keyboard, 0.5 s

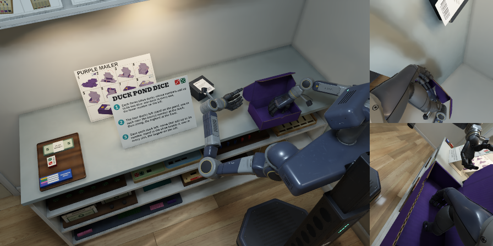R 519 1272 1114, -3 100 7, -97 -1 -26, 49, tips 14 15 124, 21 80 125, 4 78 125, -13 80 121, -28 82 109. L 276 1106 1111, 85 -21 48, -4 -94 -34, 64, tips 15 -6 125, 21 -85 126, 4 -86 126, -13 -86 121, -27 -87 109. Base. Camera 1290, -1 77 64, 100 1 0

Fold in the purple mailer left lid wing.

R> x2 thumb -1 0 0 middle 0 1 0 L> a16 f18 w15 i21 e1 j22 x23 thumb 0 -6 0 index 0 3 0 middle 0 5 0 ring 0 3 0 little 0 5 0
